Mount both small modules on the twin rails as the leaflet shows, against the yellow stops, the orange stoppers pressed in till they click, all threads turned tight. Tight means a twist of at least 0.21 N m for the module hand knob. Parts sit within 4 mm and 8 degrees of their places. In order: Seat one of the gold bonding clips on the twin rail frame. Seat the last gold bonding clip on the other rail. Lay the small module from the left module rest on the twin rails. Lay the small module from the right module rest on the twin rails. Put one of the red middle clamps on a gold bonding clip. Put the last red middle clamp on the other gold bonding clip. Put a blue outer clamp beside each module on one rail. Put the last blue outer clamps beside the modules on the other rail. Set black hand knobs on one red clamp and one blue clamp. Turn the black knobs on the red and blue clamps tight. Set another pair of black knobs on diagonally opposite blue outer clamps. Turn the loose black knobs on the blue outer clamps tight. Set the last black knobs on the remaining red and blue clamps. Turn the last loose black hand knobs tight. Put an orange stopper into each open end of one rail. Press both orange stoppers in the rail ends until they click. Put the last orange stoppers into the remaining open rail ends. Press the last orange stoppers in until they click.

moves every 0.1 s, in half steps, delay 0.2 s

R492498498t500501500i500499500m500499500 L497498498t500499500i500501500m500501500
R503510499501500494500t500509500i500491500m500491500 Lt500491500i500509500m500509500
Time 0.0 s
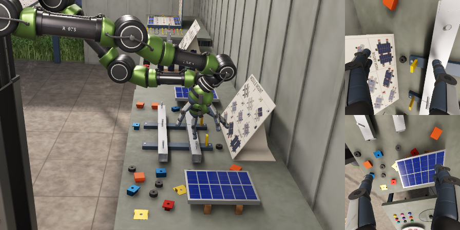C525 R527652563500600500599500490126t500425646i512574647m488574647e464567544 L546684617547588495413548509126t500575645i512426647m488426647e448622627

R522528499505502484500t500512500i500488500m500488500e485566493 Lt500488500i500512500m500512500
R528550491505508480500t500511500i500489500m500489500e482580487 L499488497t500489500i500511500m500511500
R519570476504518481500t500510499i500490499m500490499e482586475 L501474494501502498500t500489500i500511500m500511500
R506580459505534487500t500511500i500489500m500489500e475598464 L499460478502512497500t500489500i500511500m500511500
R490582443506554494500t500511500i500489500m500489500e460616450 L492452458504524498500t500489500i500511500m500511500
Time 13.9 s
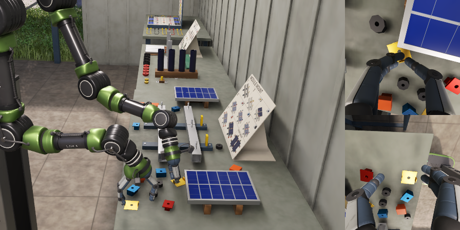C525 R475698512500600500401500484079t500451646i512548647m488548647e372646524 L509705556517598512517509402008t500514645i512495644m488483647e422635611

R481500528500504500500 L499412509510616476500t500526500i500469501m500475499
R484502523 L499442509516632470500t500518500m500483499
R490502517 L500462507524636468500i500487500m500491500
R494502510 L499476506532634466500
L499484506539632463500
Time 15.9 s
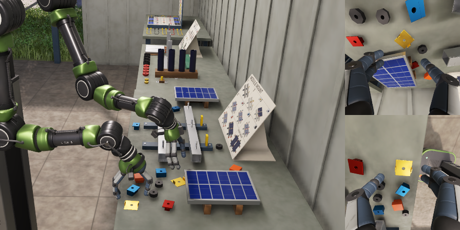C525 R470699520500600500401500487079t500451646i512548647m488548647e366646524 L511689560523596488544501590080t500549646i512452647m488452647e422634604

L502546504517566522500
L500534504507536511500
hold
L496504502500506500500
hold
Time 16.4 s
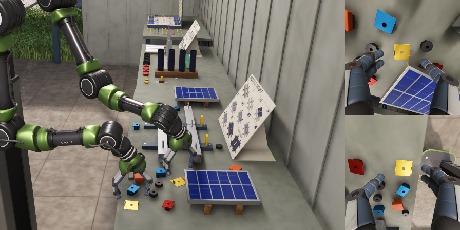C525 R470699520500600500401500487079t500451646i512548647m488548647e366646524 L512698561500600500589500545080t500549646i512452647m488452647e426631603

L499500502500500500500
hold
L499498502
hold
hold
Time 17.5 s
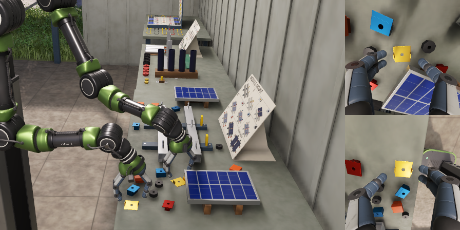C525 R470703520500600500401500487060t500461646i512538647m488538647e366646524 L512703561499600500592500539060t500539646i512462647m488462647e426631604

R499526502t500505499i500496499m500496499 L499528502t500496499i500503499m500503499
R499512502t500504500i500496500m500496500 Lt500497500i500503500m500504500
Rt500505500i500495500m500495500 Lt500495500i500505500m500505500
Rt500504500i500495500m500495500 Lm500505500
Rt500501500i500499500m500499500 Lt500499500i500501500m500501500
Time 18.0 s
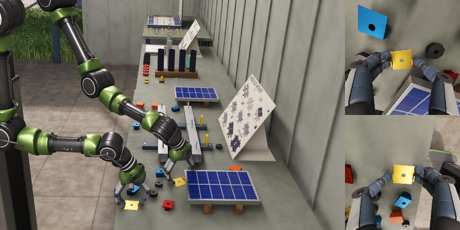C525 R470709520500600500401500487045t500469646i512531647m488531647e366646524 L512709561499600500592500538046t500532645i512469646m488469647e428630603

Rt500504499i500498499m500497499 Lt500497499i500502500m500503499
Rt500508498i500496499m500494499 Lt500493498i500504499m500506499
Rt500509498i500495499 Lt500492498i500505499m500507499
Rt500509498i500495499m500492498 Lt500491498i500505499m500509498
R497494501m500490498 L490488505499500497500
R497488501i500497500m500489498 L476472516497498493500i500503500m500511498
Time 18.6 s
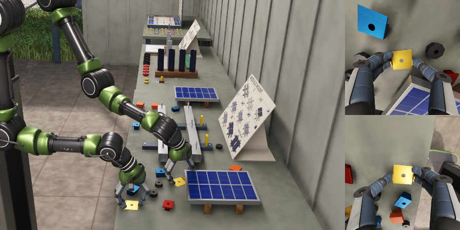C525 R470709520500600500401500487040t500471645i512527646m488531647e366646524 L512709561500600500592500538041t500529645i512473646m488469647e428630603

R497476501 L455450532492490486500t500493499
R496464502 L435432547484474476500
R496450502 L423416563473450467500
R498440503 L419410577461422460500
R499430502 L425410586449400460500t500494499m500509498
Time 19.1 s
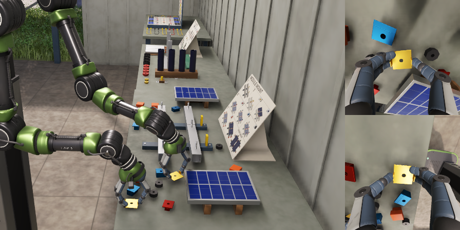C525 R470706520500600500401500487038t500472645i512523645m488532647e366646524 L506703565507600496590496543038t500528645i512477645m488469647e417637610

R499424502 L437420590440388464500t500495499i500499500
R500422500 L453430591432382473500t500496499i500498500m500508499
R500424500 L464440591428380480500
R500430500 L474446587423382489500m500509498
R498438499 L481452586421382495500t500494499i500501500m500511498
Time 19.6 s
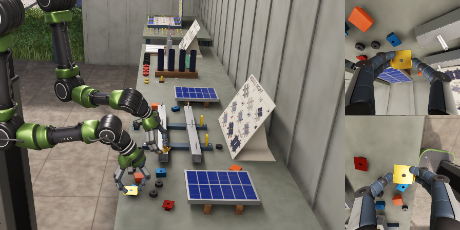C525 R470692520500600500401500487037t500472645i512522645m488532647e366646524 L492685581542588478541503591038t500528645i512477646m488468647e393646628

R497450501 L486456585417386502500t500493499
R497462501 L494460585417388506500i500502500m500512498
R497474501 L499464583414390511500t500492499
Rt500506499 L505466582413390513500t500493498m500510498
L508470580412390515500t500495499i500499500m500508498
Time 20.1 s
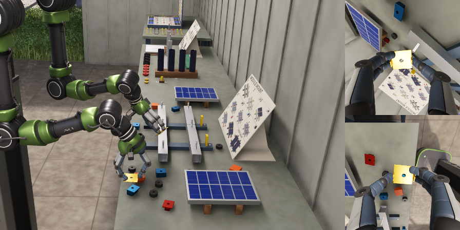C525 R470680520500600500401500487037t500472645i512522645m488532647e369646524 L489675599565572478464556575038t500528645i512477646m488469647e383646634

L511474579411392517500t500497499i500498500m500507498
L517476578411392517500t500498500i500497501m500507499
Rt500506499i500501500m500490498 L521478578411394517500m500506499
Rt500505499m500491498 L525480575412392519500t500494499i500501500m500509499
L529482573414392523500t500492498m500510498
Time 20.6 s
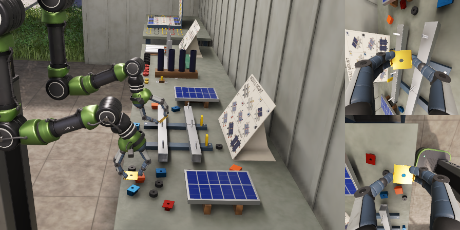C525 R470678520500600500401500487038t500472645i512522645m488532647e369646524 L492668618572568490432568474040t500529646i512476646m488469647e383646633

Rm500490498 L534486572417390525500
Rt500506499 L537488571420388529500t500494499m500508499
R500498500t500507499i500499500m500489498 L542492570423386531500t500496499i500499500
L546496567427384533500m500507499
L551500566435382535500t500497500
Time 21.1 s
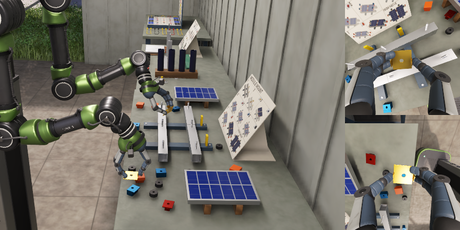C525 R470678520500600500401500487038t500472645i512523645m488532647e369646524 L499665634563578501478519404038t500528645i512477646m488469647e389646634

Rt500506499m500491499 L555504563439380540500i500498501m500507499
Rt500504499i500501500m500492499 L563510559447378545500t500496499i500499500m500509498
Rt500503500i500503501m500493499 L571518557454378549500t500495499m500507499
Rt500502500m500493499 L583532552463380550500t500496499
Rt500501500i500503501m500494499 L598552547473384549500t500497499m500506499
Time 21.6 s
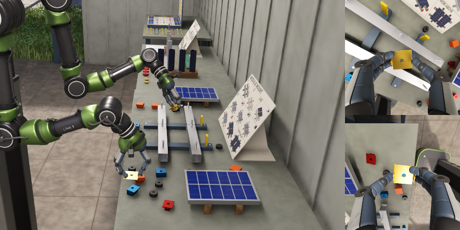C525 R470678520500600500401500487038t500472645i512522645m488532647e370646524 L509667647537593505554483417040t500529646i512475646m488469647e400645637

Ri500502500 L592566534484406542500
Ri500502500m500495499 L569572518492440528500t500496499m500508498
L538560506499470513500t500493499i500502500m500509498
Rt500505499i500499500m500492499 L513536501t500491498i500503499m500511497
Rt500507498i500497499m500491498 Lm500511498
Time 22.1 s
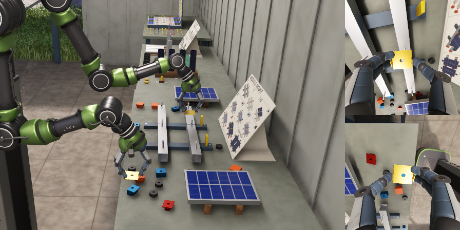C525 R470678520500600500401500487041t500471646i512526646m488531647e369646524 L527678656502600500598498480040t500529645i512475646m488469647e425637642

R496498500t500508498i500496499m500490498 L497502498t500492498m500510498
Lt500494499i500500501m500509498
Rt500506499i500499500m500492499 Lt500495499m500508498
Lt500496499i500499500
Rt500505499i500501500 Li500498500m500508499
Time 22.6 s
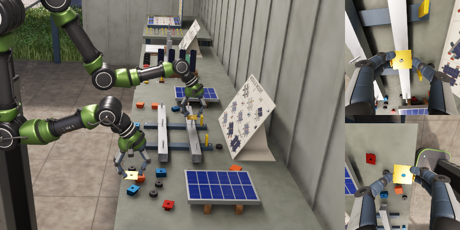C525 R470678520500600500401500487038t500472645i512523645m488531647e369646524 L529683656500600500599500485038t500528645i512478645m488469647e427636642

Rt500503499i500502500m500493498 Lt500497500m500507499
Rt500502500m500494499 Lm500509498
Ri500502501 Lt500494499i500501500m500511498
Rt500505499i500500501m500492498 Lt500493498
Rt500508498i500497500m500490498 Lm500508499
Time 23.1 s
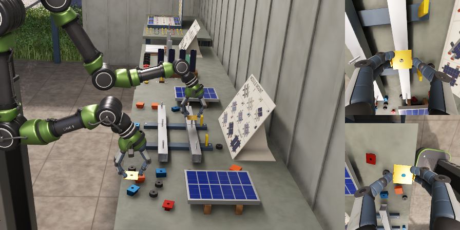C525 R470678520500600500401500487040t500471646i512525646m488531647e369646524 L529683656500600500599500485040t500529646i512476646m488469647e427636642

Ri500497499 Lt500494499
Rt500506498i500498499m500492498 L498498499t500496499i500499500
R498500496t500504499i500501500m500493499 L498498496m500508498
Rt500503500i500502501 Lt500497499i500498500m500507498
Rt500504499i500502500m500491498
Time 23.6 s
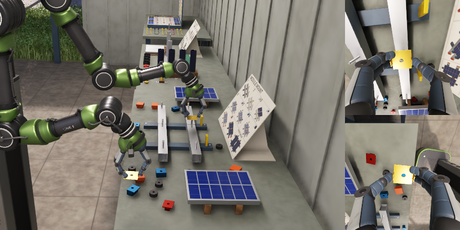C525 R470678520500600500401500487038t500472645i512523646m488531647e369646524 L529683656500600500599500485039t500528645i512477646m488469647e427636642

Rt500506499i500499500m500490498 Lt500494499i500501500m500510498
Ri500499500m500492499 Lt500491498i500503499m500511498
Ri500499500m500491499
Rm500492499
Rt500504499i500501500m500492498 L498502499m500512498
Rt500503499i500502500m500493498 L498506499500502500500
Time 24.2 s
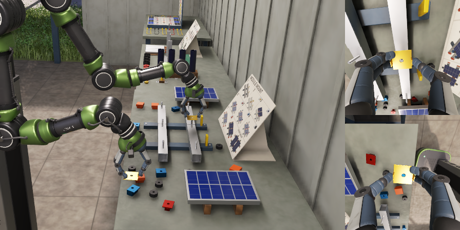C525 R470678520500600500401500487038t500472645i512523646m488532647e369646524 L529683656500600500599500485038t500528645i512478645m488469647e427636642

Rt500502500i500503500m500494499 L498508499
L498510499t500493499m500510498
Rt500506499i500499500m500491499 L497510501
Rt500509498i500496499m500489498 L497510501t500494499i500500501
Rt500510498 L497506501t500495499i500499501
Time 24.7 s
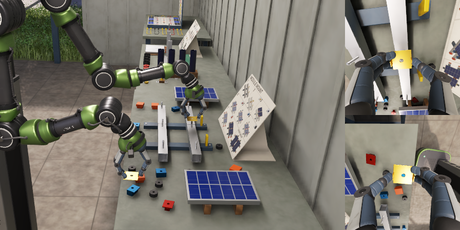C525 R470678520500600500401500487041t500471646i512526646m488531647e369646524 L529684656500600500599500484037t500528645i512478645m488469647e427636642

Rt500508498m500491498 Lt500496499m500509498
Rt500505499i500501500m500492498 Lt500497500i500498501m500508499
Rt500503500i500502501m500493499 Lt500498500i500497501m500507499
Rt500502500i500503501m500493499 Li500497500m500506499
Ri500503501m500494499
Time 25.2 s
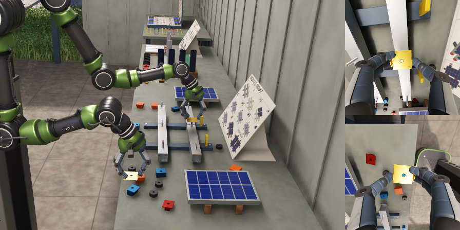C525 R470678520500600500401500487038t500472645i512523645m488532647e369646524 L529685656500600500599500484039t500529645i512477646m488469647e427636642

Rt500502499 L498498499
hold
hold
hold
hold
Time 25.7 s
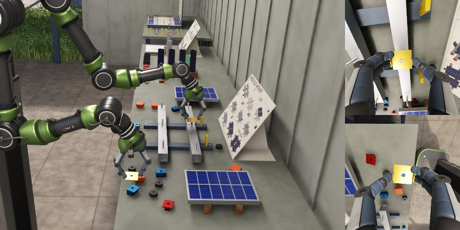C525 R470678520500600500401500487041t500471646i512526646m488531647e369646524 L529685656500600500599500484040t500529646i512474646m488469647e427636642

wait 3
Rt500505500i500499500m500493499 Lt500498499m500504499
Rt500508498i500497499m500490498 L498500499t500499500m500501500
Rt500510498i500496499m500489498 L498502499t500501500i500499500m500499500
Rt500508498m500490498 Lt500503500i500497500m500498500
Rt500505499i500499500m500491498 Lt500504500i500496500m500497500
Rt500504499i500502500m500492498 Lt500506500i500493500m500496500
Rt500503500i500503501m500493499 Lt500506500i500490501m500495500
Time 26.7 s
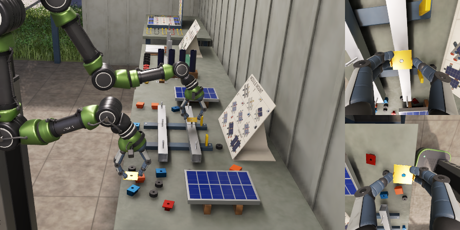C525 R470678520500600500401500487038t500472645i512522645m488531647e369646524 L529686656500600500599500484044t500531646i512473646m488467647e427636642

Rt500502500i500503501m500494499 Li500490501m500498500
Lt500502500i500494501
Rt500504499 Li500499500m500501500
Rt500503499
L498496499
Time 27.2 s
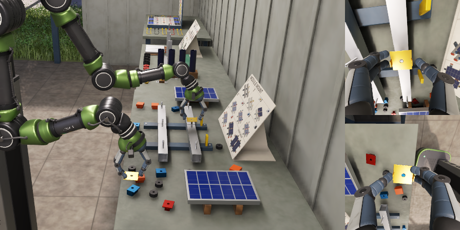C525 R470678520500600500401500487040t500471646i512525646m488531647e369646524 L529686656500600500599500484057t500537646i512463647m488463647e426636642

Ri500501500 L498494499
Rt500504499i500500499m500492498 L498484499
Rt500506498i500498499m500491498 L497476501
Rt500508498i500497499m500490498 L497470501
Rt500509498i500497499m500489498 L497474501
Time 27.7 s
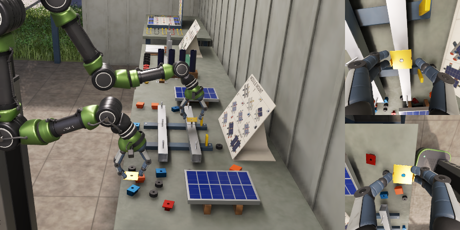C525 R470678520500600500401500487040t500471646i512525646m488531647e369646524 L529685656500600500599500484056t500537646i512463647m488464647e427636642

Ri500497500 L498480499
hold
hold
Rt500506499i500501500m500490498
Rt500504499i500502500m500492498
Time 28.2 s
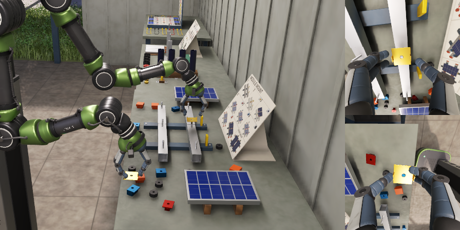C525 R470678520500600500401500487037t500472645i512522645m488531647e369646524 L529681656500600500599500484056t500537646i512463647m488464647e427636642

Rt500503500i500504501m500493499 Lt500499500i500501500m500501500
Rt500502500m500494499 L497498501500510500500t500491500i500509500m500509500
Rt500504500m500492499 L498498499500526500500t500488500i500512500m500512500
Rt500506499i500499500m500491499 L497498498500552500500t500488500i500512500m500512500
L497500498500580500500t500489500i500512500m500512500
Rt500505499i500500499m500493499 L498498496500602500500t500497499i500502499m500503499
Rt500503499i500501500m500494499 L500498496498614499500t500493498i500505499m500505499
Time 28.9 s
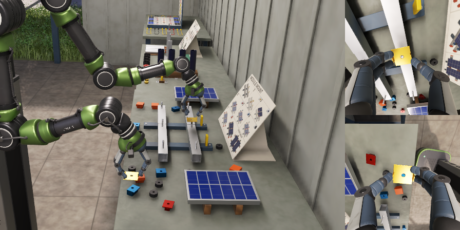C525 R470678520500600500401500487039t500471646i512525646m488531647e369646524 L528681656500600501594500466034t500525646i512475647m488475647e428635643

Ri500502500 L499496495498616499500t500499500i500501500m500501500
Rt500502500m500495499 L499498495498616499500t500496500i500504500m500504500
L499496495498602499500t500499501i500502501
Rt500506499i500499500m500492498 L499496497498580499500t500498500i500501500m500502500
Rt500507498i500498500 L499506497499552502500t500495498i500504499m500504499
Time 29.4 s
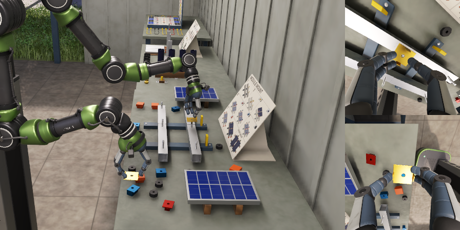C525 R470678520500600500401500487041t500471646i512525646m488531647e369646524 L528681655500600501540500408022t500519645i512480646m488481647e436630647

L498524499500528500500t500501500i500501500m500500501
Rt500505499i500499500m500493499 L497536498m500500501
Rt500503499i500501500m500493499 L496536500t500503501m500499500
L497532501
Rt500502500i500502500m500494499 L496532500
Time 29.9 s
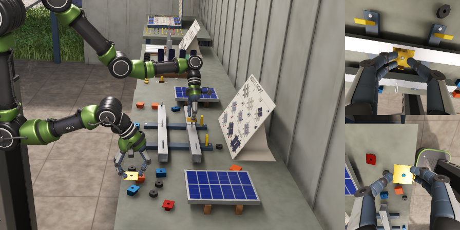C525 R470678520500600500401500487039t500472645i512524646m488532647e369646524 L529685654500600500510500400019t500519645i512482646m488482647e443624649

Rt500504499i500501500m500492498 L496540500
Rt500507499i500497500m500489498 L496544500
Rt500509498i500496499 L496542500t500497499i500502500m500502500
Rm500489498 L496540500t500494498i500505499m500504499
Rt500507498i500499499m500490498 L496536500t500492498i500506499m500505499
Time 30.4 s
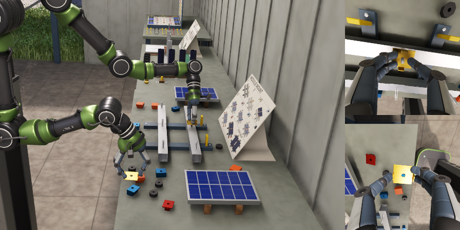C525 R470678519500600500401500487039t500471646i512524646m488531647e369646524 L529690654501600500510500400020t500519645i512482646m488483646e444624650

Rt500505499i500501500m500492498 L496534500i500505499
Rt500503500i500503501m500493499 L496530500m500503499
Rt500502500i500503501 L496526500t500499500m500502500
Rm500493499 L496522500t500502501i500500501m500500501
Lt500503502i500498502m500498502
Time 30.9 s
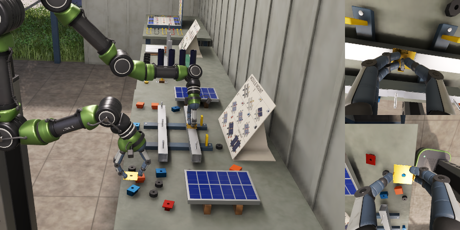C525 R470678519500600500401500487039t500471646i512524646m488531647e369646524 L529695654501600500510500400006t500512643i512488644m488488644e445623650

Ri500501500m500494499
Lt500504502
hold
Rt500504499
Rm500492499 L496510500t500504502i500496502
Rt500505499i500499500 L494494499t500507502i500494502m500494502
L494470499t500511502i500489502m500489502
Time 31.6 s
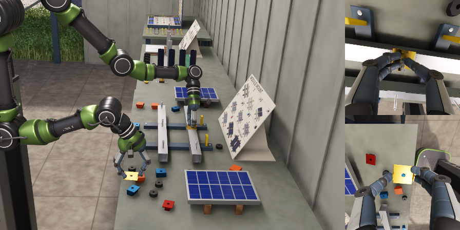C525 R470678520500600500401500487040t500471646i512525646m488531647e369646524 L529696654501600500510500400006t500512643i512489645m488489644e445622650

L496434500t500513502i500487502m500487502
Rm500493499 L497404501
Rt500504499i500501500 L496398500
Rt500503499m500494499 L494414499
L498454499
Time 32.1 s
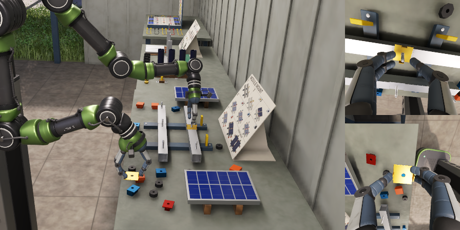C525 R470678520500600500401500487040t500471646i512524646m488531647e369646524 L529683655501600500510500401032t500525645i512476647m488476647e443625649

L500490500
Rt500506499i500499500m500492498
Rt500508498i500497499m500490497 L498506499
Rt500509498i500496499m500489497
Rm500489498
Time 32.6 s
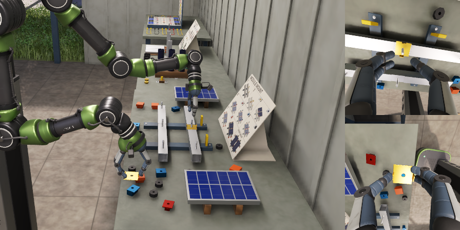C525 R470678520500600500401500487040t500471645i512525646m488531647e369646524 L529678655500600500510500401033t500526645i512475647m488475647e443624649

Rt500507499i500499500
Rt500506499m500491499
Rt500505499i500501500 B500502500
Rt500504500i500502501m500492499 B502507501
Rt500502500i500503501m500493499 B503515502
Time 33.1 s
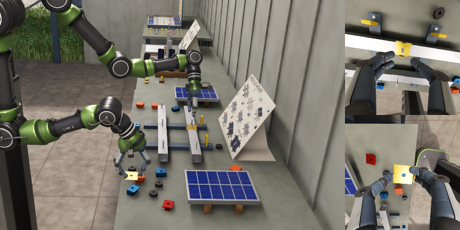C525 R470678520500600500401500487038t500472645i512522645m488532647e369646524 L528678654500600500510500401033t500526645i512475647m488475647e443625649

Ri500503501m500494499 B505524504
Ri500503500 B506531505
Rt500502499i500502500m500495499 B508538506
B509544507
B510550507
